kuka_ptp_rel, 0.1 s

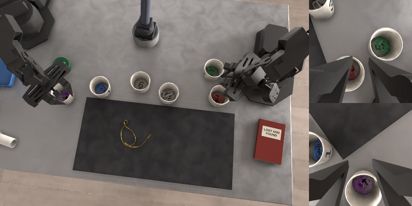R joints 44 1 116 10 46 154, 326 -178 100, 14 30 -94, 90 -43 -1, 31. L joints 41 -36 146 23 63 104, 151 298 111, -12 -36 -93, -96 30 1, 21. Camera 451 153 831, -23 -7 -97, -24 97 -1

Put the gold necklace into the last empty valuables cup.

R: PTP_REL {A1 1.87, A2 4.05, A3 -4.31, A4 -0.94, A5 0.71, A6 1.57}
L: PTP_REL {A1 -3.64, A2 0.34, A3 -0.60, A4 0.20, A5 0.36, A6 0.00}
L: GRIP(22.2)
